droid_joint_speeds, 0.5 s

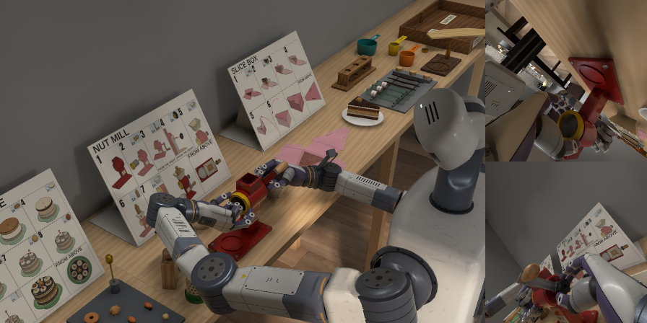R joints 17 35 -13 84 139 -46 -20, 587 -194 974, 1 100 0, 94 -1 33, 23, tips 15 27 124, 24 65 126, 6 66 125, -10 40 66, -21 39 59. L joints 71 10 -73 42 142 -93 153, 588 -67 975, -1 -100 -1, 90 -1 44, 54, tips 16 -12 124, 24 -81 126, 7 -81 126, -10 -43 56, -22 -42 51. Torso joints 674. Base. Camera -162 987 1956, 48 -69 -55, -82 -58 1

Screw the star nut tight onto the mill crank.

[0.17, 0.49, -0.50, 0.25, -0.07, 0.43, 0.99, 0.94, 0.005, 0.044, -0.025, -0.004, -0.022, -0.009, -0.001, -0.022, -0.011, 0.000, 0.000, -0.008, 0.001, 0.003, -0.008, 0.03, 0.26, -0.08, 0.57, -0.29, 0.49, -0.37, 0.60, 0.000, 0.000, 0.000, 0.000, 0.000, 0.000, 0.000, 0.000, 0.000, 0.000, 0.000, 0.000, 0.000, 0.000, 0.000, 0.000, 0.000, 0.000, 0.000]
